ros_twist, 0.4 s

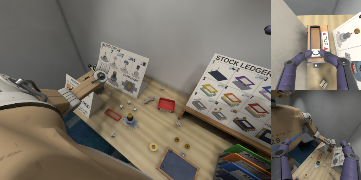R 342 -56 596, -47 87 -17, 85 50 19, 126, tips 0 -74 146, 0 74 147. L 387 645 108, 2 62 -79, 100 0 3, 16, tips 0 17 145, 0 -16 146. Base. Head 37 48. Camera 79 48 696, 53 40 -75, 60 -80 0

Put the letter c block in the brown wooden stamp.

right_twist: {linear: {x: 0.001, y: 0.000, z: 0.000}, angular: {x: 0.00, y: 0.00, z: 0.00}}
right_gripper: {position: 0.126}
right_thumb: {thumb_x: 0.000, thumb_y: 0.000, thumb_z: 0.000}
right_index: {index_x: 0.000, index_y: 0.000, index_z: 0.000}
left_twist: {linear: {x: 0.001, y: -0.001, z: -0.004}, angular: {x: 0.01, y: 0.08, z: 0.00}}
left_gripper: {position: 0.009}
left_thumb: {thumb_x: 0.000, thumb_y: 0.034, thumb_z: 0.012}
left_index: {index_x: 0.000, index_y: -0.041, index_z: 0.018}
cmd_vel: {linear: {x: 0.000, y: 0.000}, angular: {z: 0.000}}
head: {pan: 0.00, tilt: 0.00}
